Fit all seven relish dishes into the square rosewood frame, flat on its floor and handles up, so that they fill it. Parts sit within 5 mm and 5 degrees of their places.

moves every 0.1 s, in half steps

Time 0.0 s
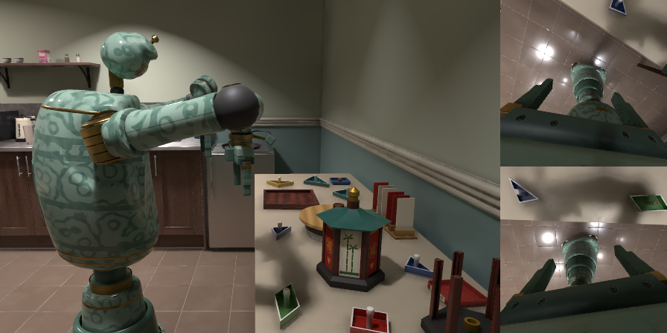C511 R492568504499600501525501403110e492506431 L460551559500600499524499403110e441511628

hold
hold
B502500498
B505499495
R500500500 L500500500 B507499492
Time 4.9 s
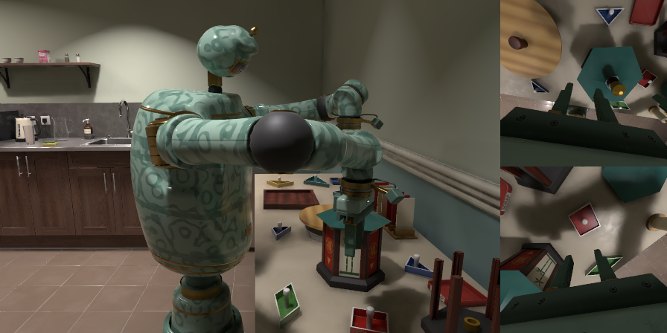C511 R556588434500600500439500421040e510517380 L570559501499600500499500400040e566514574

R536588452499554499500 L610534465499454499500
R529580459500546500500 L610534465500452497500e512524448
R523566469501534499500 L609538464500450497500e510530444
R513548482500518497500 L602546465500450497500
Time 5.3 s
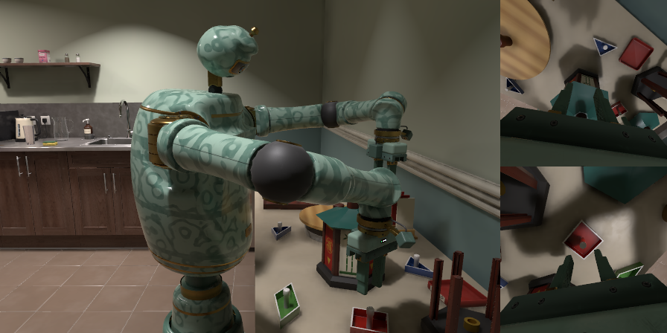C511 R562604426499600500418500443040e510528379 L594567494499600501534501406040e569519563

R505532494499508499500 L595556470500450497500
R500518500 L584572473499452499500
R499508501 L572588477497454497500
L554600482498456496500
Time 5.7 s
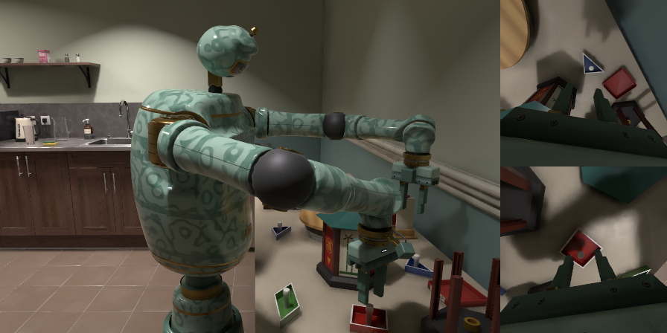C511 R562608426500600500417499444040e510531380 L611584489499600500565501424040e569527549

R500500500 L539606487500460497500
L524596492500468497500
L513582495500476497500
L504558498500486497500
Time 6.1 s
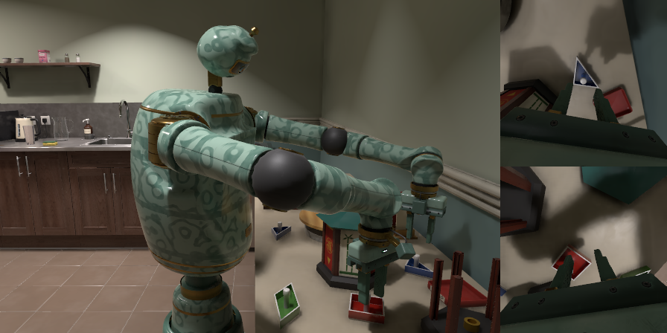C511 R563608426500600500417500444040e510531380 L616604487499600501580501440040e567538540

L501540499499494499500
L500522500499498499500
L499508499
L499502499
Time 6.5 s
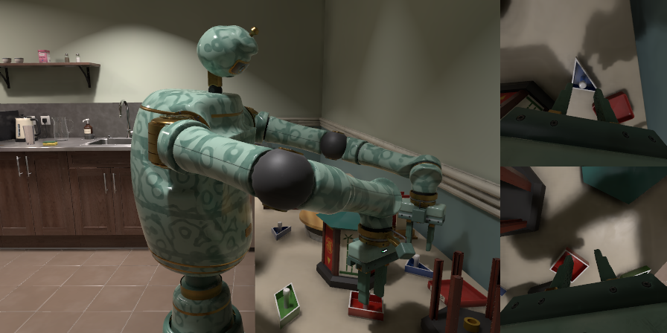C511 R562608426500600500417500444040e510531380 L616608487500600500581500441040e566542539

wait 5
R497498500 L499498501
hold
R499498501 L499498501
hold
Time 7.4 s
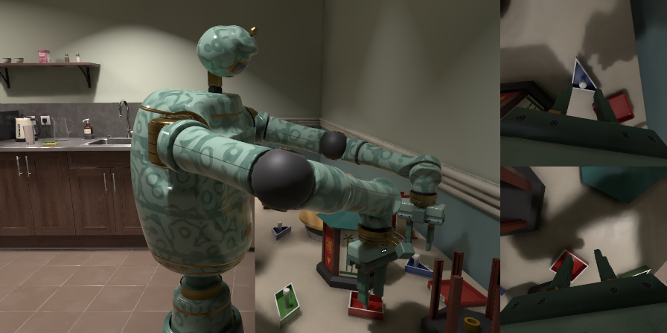C511 R562608426500600500417500444040e510531380 L616608487500600500581500441040e566542539

hold
R502498513 L496498502
R506498529
R512498552 L497498503
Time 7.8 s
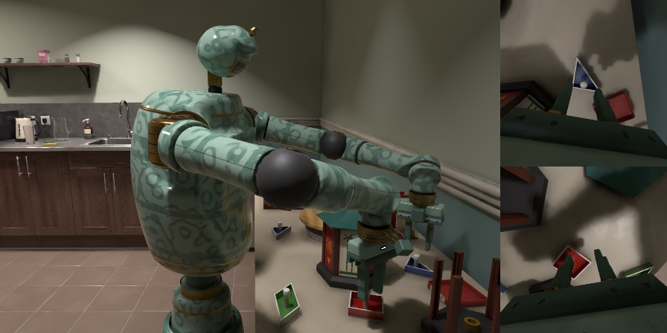C511 R563608430500600500417500444040e512531382 L615608487500600500581500441040e566542540

R517500567
R514500562501500499500
R511498545
R507498525
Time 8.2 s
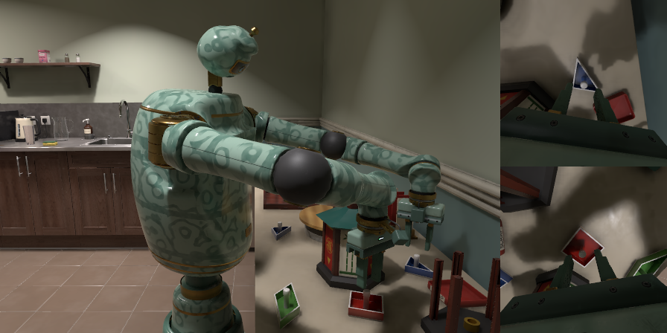C511 R566608442500600500417500444040e519532389 L615608488500600500581500441040e566542540

R504498514
hold
hold
hold
R497510503 L500510500
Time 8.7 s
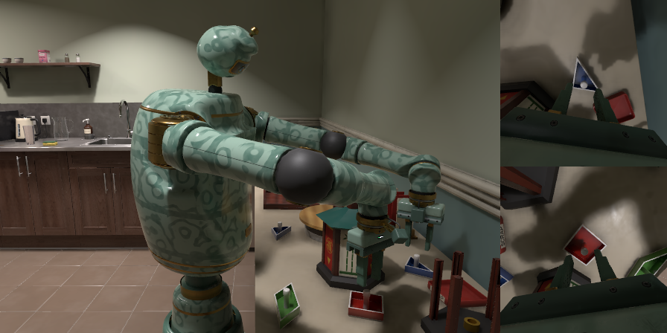C511 R566608443500600501417500444040e520532390 L615608487500600500581500441040e566542540

R497522506 L500522500
R499534504 L499532499
R499540501 L499538499
R500536500 L500536500
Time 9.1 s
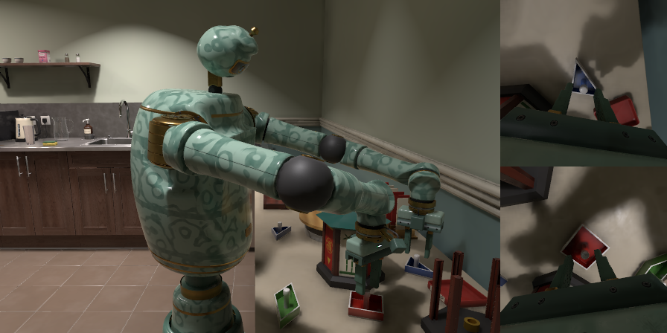C511 R566615444500600501417500444040e520536392 L615615487500600500581500441040e565545538

R500528500 L500528500
R499524499497500500500 L500518500
R497526494 L501512501
hold
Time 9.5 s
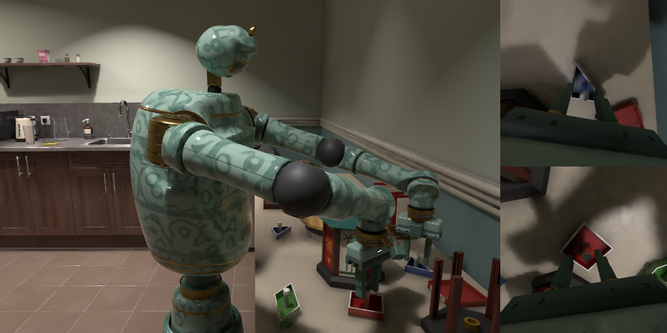C511 R566616445500600505417503444040e520538392 L615619488500600500581500441040e564547536

hold
R498522490487502499460 L501500499500500500460
hold
hold
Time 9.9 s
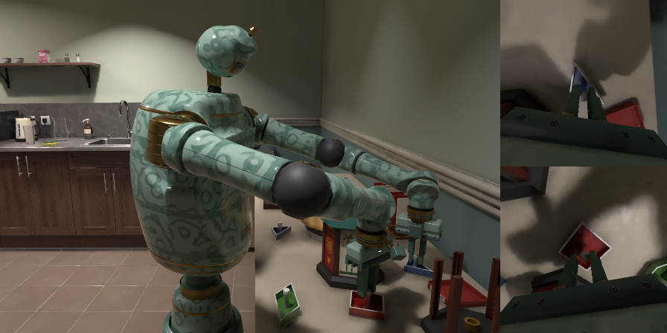C511 R566616445500600505417503444015e520538392 L615619488500600500581500441015e564547536

hold
hold
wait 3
L506500497
hold
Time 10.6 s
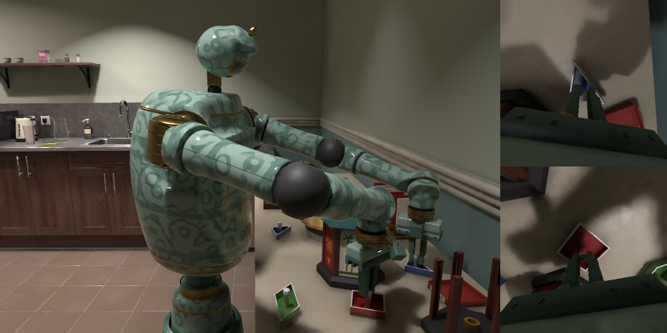C511 R566616445500600505417503444015e519538391 L615619487500600500581500441015e564547535

hold
hold
R498512490 L501490499
R498496490 L500476500
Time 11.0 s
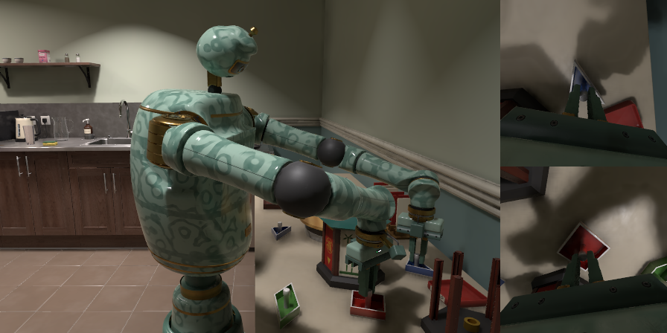C511 R566616444500600503417502444015e520538391 L616618487500600500581500441015e564547535

R500466492487500499500 L499450501e511484526
R500432494487500499500 L496428507
R496402499492504500500 L487414526
R493386496494510500500 L477414546500500500500
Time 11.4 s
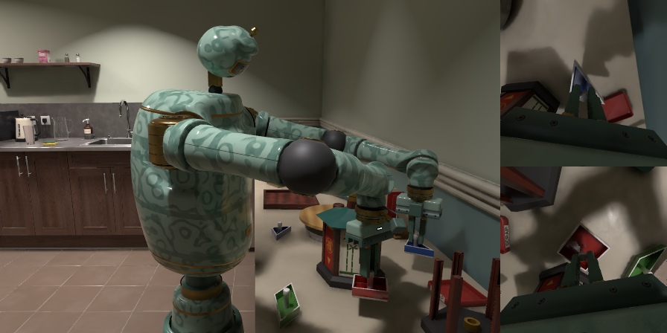C511 R566600443500600496416498446015e521528391 L614602491501600500581499441015e567541544

R490382493497516500500 L468426568
R487382491500522500500 L461442581
R481382488500526500500e478440483 L463462577
R475384483500528500500e474446481 L468476562
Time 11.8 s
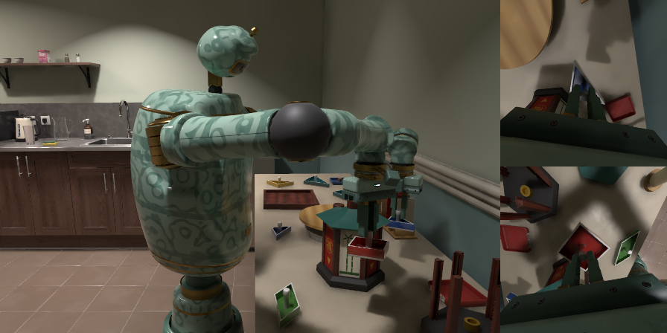C511 R563575441500600495408498461015e517514388 L607591506501600500581499441015e568535566

R471390479500528500500 L477486544
R469396477501524501500 L486492528
R468412479501518501500
R472432480500514500500
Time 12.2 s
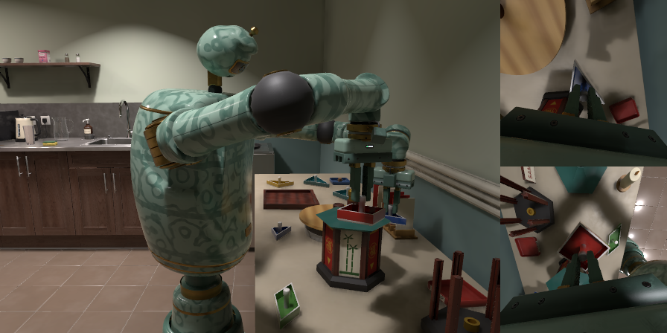C511 R557555436499600495403498476015e510503384 L604590511500600500581500441015e567534574

R481454485499510501500 L500500500
R488472492
R494488497500502500500
R496494499
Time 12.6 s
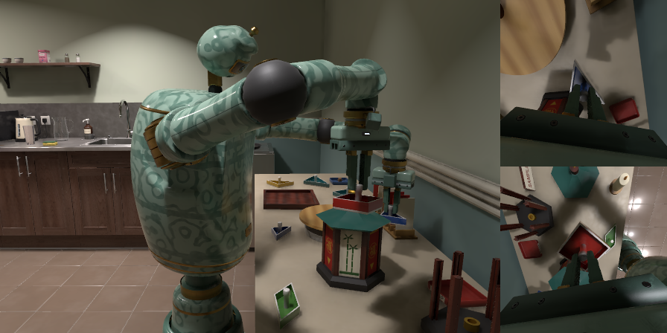C511 R555550434499600495402498479015e507499382 L605590511500600500581500441015e567534574

hold
hold
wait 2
L496498502
hold
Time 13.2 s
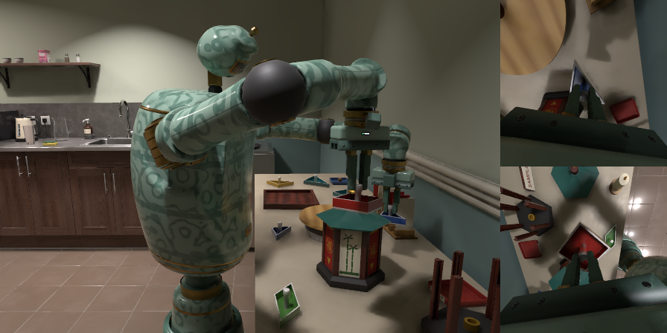C511 R555550434499600495402498479015e507499382 L604590511500600500581500441015e567534574

hold
hold
R500494503506500500500
R500488503510500498500
R499484501
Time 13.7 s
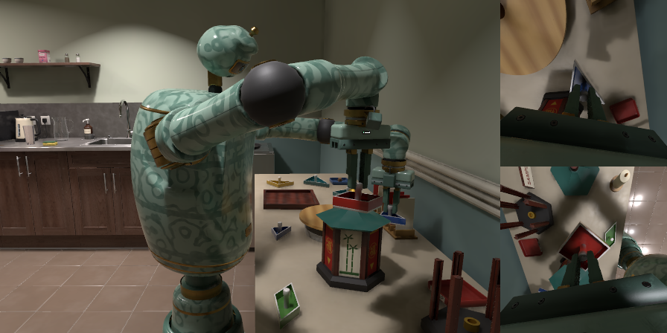C511 R555549434499600499402499480015e506500381 L604590511500600500581500441015e567534574

R499486501
R499492501501500499500
R499496501
hold
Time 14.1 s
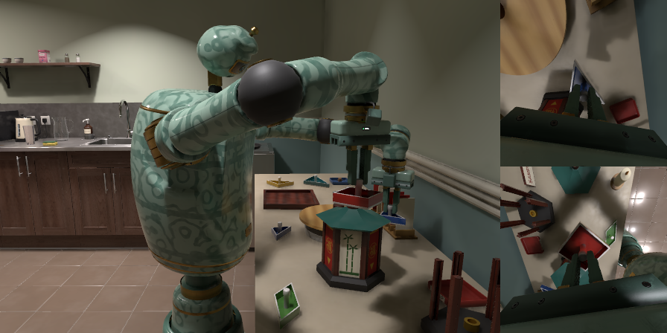C511 R555547434500600500402500480015e506500381 L604590511500600500581500441015e567534574

hold
hold
B500502501
B499507502
B497512503
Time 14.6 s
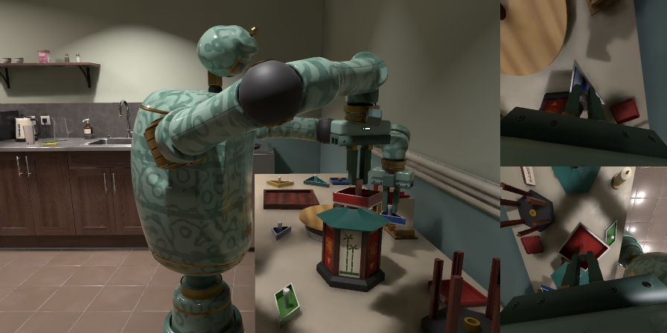C511 R555547435500600500402500479015e506500382 L604590512500600500581500441015e567534575

B496516504
L499498504 B496521505
B495525506
B494529507
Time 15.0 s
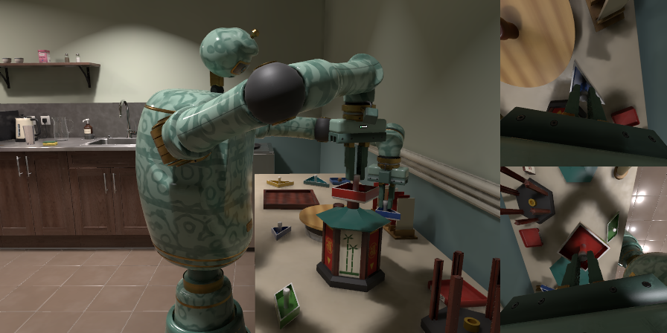C511 R557547446500600500402500478015e508500392 L605590524500600500582500442015e566534586

B493534509
B493538510
B492541511
B491544511
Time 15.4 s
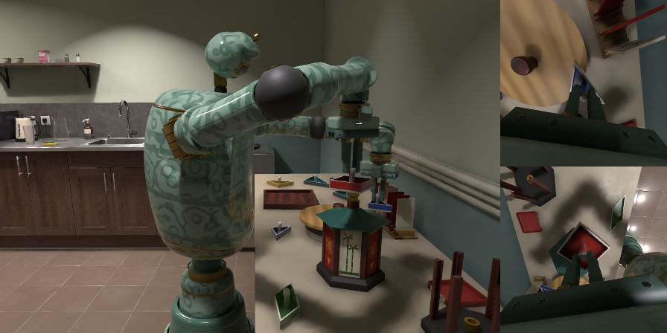C511 R559547465500600500403500475015e513500410 L605590545500600500583500445015e565534605

B490546512
B489549513
B489552514
B489554514
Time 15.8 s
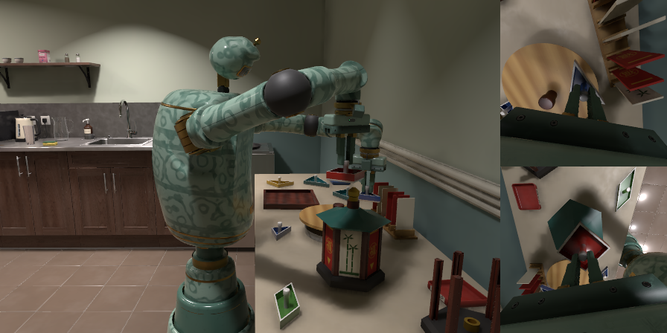C511 R562547491500600500404500471015e518500433 L605590572500600500585500448015e562534631

B489554514
B488555514
B488557514
B488557514
